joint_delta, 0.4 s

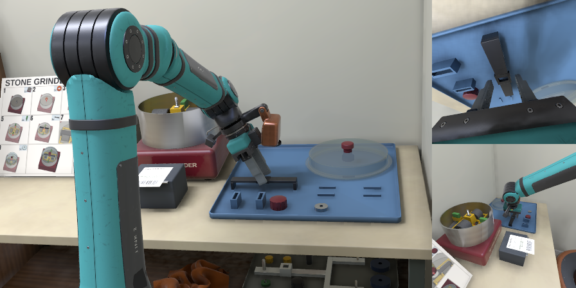R joints 28 6 112 -29 63 100, 567 -376 800, -18 -39 -90, 91 -41 0, 48. Camera -727 -94 1369, 93 -13 -34, -17 -98 -11

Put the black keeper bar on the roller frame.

R500501501500499500460
